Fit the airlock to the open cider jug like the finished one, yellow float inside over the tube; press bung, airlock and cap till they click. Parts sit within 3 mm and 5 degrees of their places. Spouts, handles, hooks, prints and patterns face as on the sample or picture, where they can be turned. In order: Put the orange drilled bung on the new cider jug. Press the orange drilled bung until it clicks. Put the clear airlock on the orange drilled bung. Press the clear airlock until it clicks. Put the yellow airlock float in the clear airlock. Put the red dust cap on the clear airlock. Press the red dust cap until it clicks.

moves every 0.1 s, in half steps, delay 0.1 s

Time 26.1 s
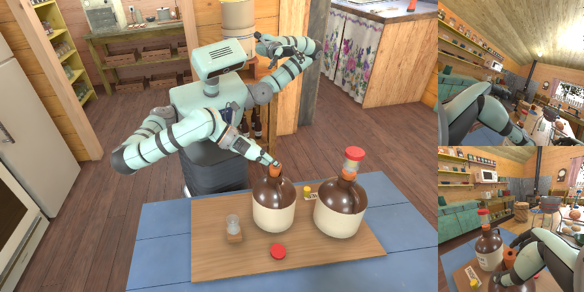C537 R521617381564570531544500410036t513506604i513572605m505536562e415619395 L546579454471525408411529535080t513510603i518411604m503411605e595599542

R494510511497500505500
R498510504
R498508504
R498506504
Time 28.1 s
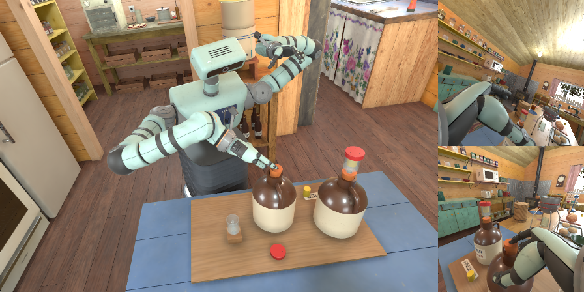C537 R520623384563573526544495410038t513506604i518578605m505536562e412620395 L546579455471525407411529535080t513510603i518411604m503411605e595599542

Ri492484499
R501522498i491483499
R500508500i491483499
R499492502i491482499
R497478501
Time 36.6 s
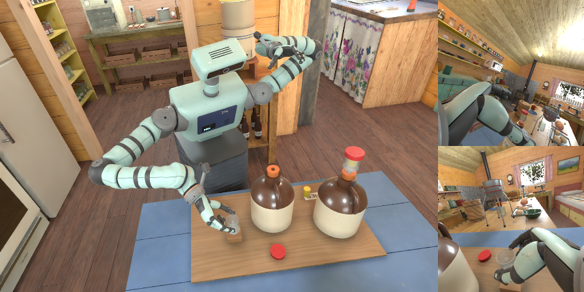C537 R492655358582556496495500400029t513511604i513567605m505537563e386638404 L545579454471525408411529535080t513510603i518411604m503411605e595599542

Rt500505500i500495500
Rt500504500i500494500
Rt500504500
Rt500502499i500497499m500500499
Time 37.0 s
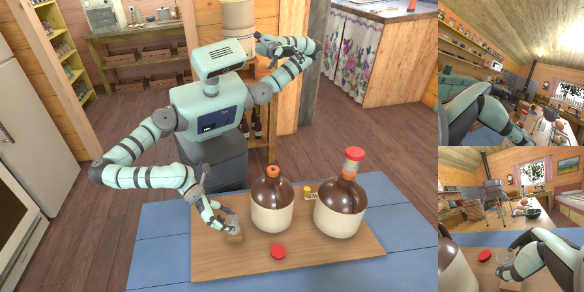C537 R492655358582556496495500400021t513515605i513562606m505537563e386638404 L545579454471525408411529535080t513510603i518411604m503411605e595599542

Rt501507499i501494499m500500498
Rt501511498i501490498m500500497
Ri501490498
R499494502t501512498i501488498m500500497
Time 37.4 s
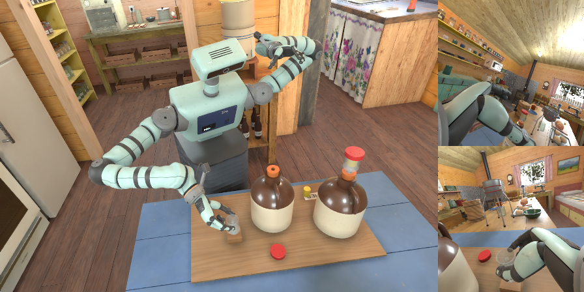C537 R492655358582556496495500400020t513516604i513561605m505537561e386638404 L546579454471525408411529535080t513510603i518411604m503411605e595599542

R499480502m500500497
R501460503
R503438504i501489497m500500497
R508420507
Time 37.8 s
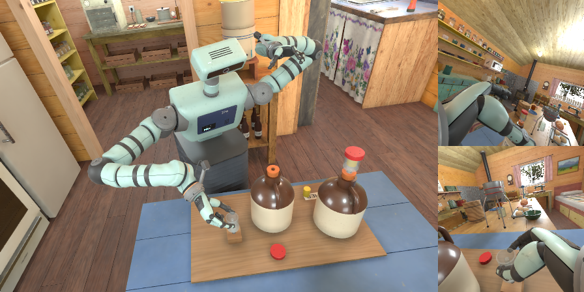C537 R492651358582556496495500400019t513517604i513560606m505537558e386636404 L545579454471525408411529535080t513510603i518411604m503411605e595599542

R520406513502502501500
R532400520t500512498m500500498
R540400527500504500500
R544402529500506500500
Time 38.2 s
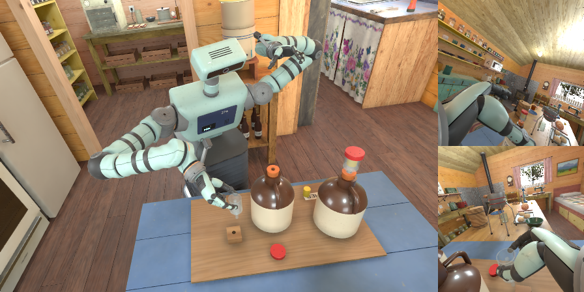C537 R496632361582557495494500400019t513516604i512560605m505537555e392628401 L545579454471525407411529535080t513510603i518411604m503411605e595599542

R544402529500508500500m500501498
R545404530498510499500
R551410533498512499500
R554422534498514499500
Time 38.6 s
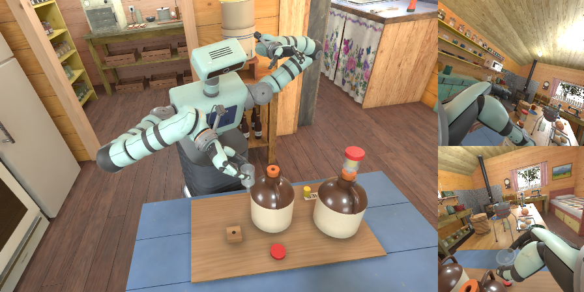C537 R506611366582557490488500401020t512516604i512560605m505538553e405616397 L546579454471525407411529535080t513510603i518411604m503411605e595599542

R556446535499512497500
R552470533499508497500
R543492526498506499500e545472505
R531506519e528482504
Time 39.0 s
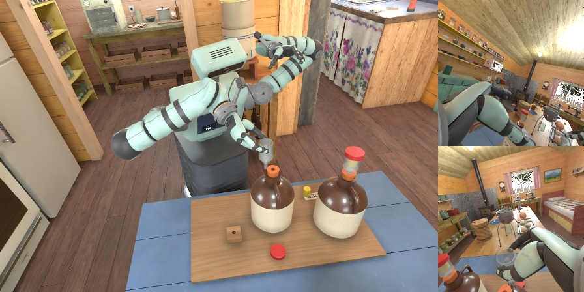C537 R519599373581556483480500402020t512516604i512560605m505538553e421606397 L546579454471525407411529535080t513510603i518411604m503411605e595599542

R514506512501502498500
hold
hold
hold
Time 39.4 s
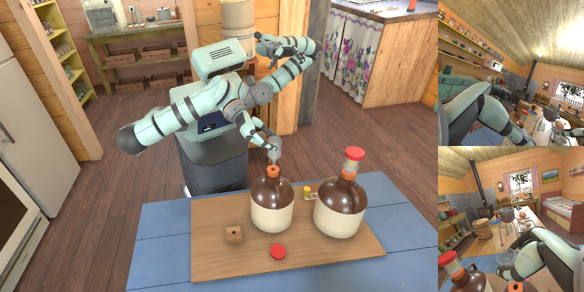C537 R523601376581556481477500403020t512516604i512560605m505538553e425603398 L546579454471525408411529535080t513510603i518411604m503411605e595599542

hold
hold
R497496501
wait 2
R496500503499500502500
R496504503
R497508501
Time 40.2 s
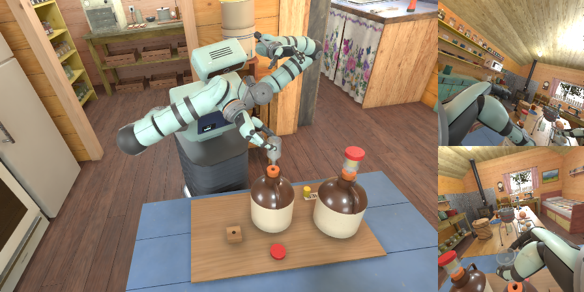C537 R523601376580557482478500403020t512516604i512560605m505538553e424603398 L546579454471525408411529535080t513510603i518411604m503411605e595599542

R497510501e498502499
R497510501e496498500
R496512503e496500498
R496516503e499506497
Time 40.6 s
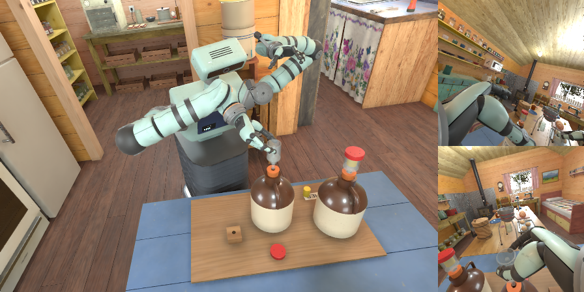C537 R523604376580557481478500403020t512516604i512560605m505538553e423603398 L546579454471525408411529535080t513510603i518411604m503411605e595598542

R499518502
R499518502
R499514502502500501500
R497508501
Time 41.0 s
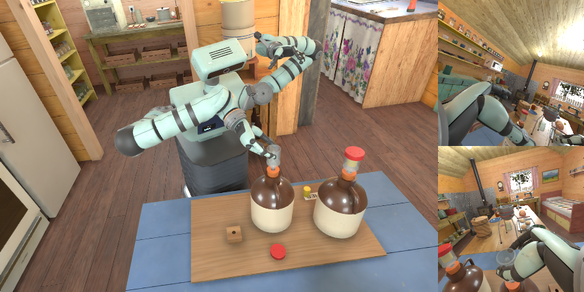C537 R523608376580557481478500403020t512516604i512560605m505538553e423604397 L546579454471525408411529535080t513510603i518411604m503411605e595599542

hold
hold
hold
Rt501506499i501495499
Rt499500500i500500501
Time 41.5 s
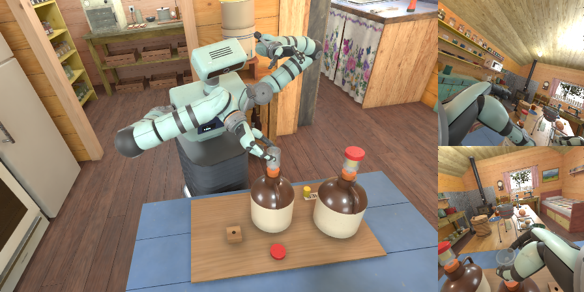C537 R523609376580557482478500403020t513516605i513560605m505538553e423605397 L546579454471525408411529535080t513510603i518411604m503411605e595599542

Rt500499500i500501500
Rt500498500i500501500
Rt500498500i500502499
Rt500497500i500503500
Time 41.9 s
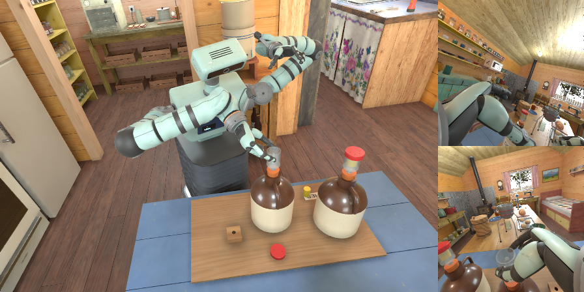C537 R523609376580557482478500403023t513514605i513562605m505538553e423605397 L546579454471525408411529535080t513510603i518411604m503411605e595599542

Rt500496500i500504500
Rt500498500m500499503
Ri500502500m500499506
Rm500498506
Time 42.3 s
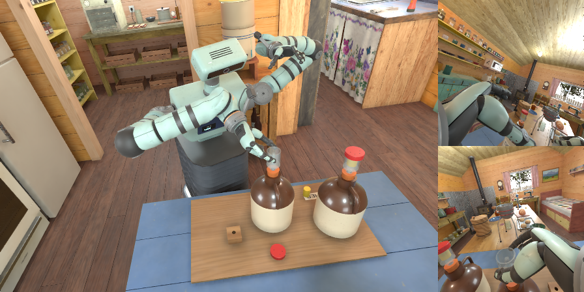C537 R523609376580557482478500403027t513511605i513566605m505537554e423605397 L546579454471525408411529535080t513510603i518411604m503411605e595599542

R498488504499500502500t500496500i500506500m500500505
R499474502500500504500t500495500i500507500m500500504
R501468510501500510500t500495500
R504472525505500516500m500500502
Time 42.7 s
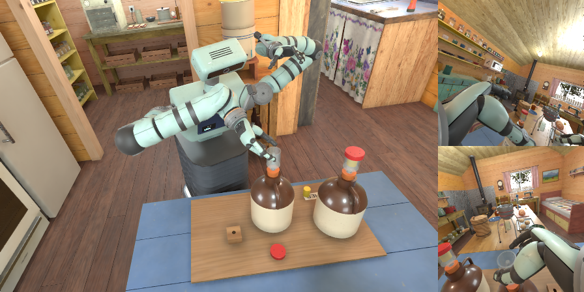C537 R523606376578560482478500403033t513508605i513571605m505536561e423603398 L546579454471525408411529535080t513510603i518411604m503411605e595599542

R506482535505500521500
R508490539505500523500
R508500532504500518500
R504512518502500508500
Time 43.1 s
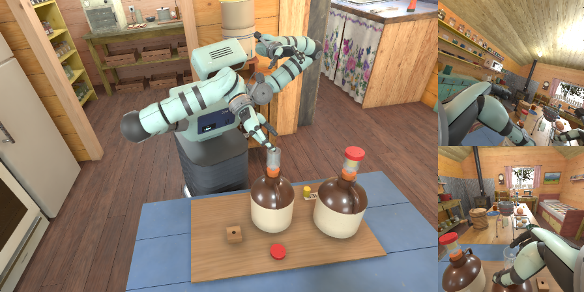C537 R525604383568572484478500403036t513506605i513573605m505536562e429595401 L546579454471525407411529535080t513510603i518411604m503411605e595599542

R499518506
R496518500
R496514500
R497516501i499500500
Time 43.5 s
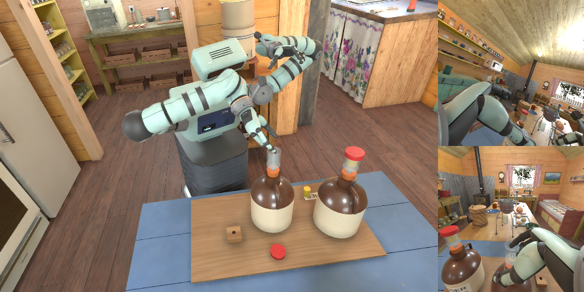C537 R525608385567573484478500403036t513506605i514573605m505536562e430595402 L546579454471525408411529535080t513510603i518411604m503411605e595599542

R498522499
R499526497
R500526496i496498500
R501524494i495497500
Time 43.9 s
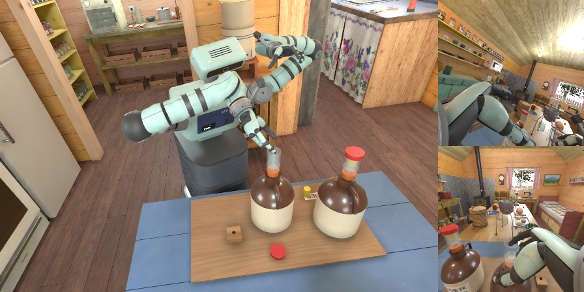C537 R524609385567572483478497403037t513506605i518575605m505536562e430595401 L545579455471525407411530535080t513510603i518411604m503411605e595599542

Ri493496500
Ri492496500
R503522495i492495500
R503514495i491495500
R503500495i490494500
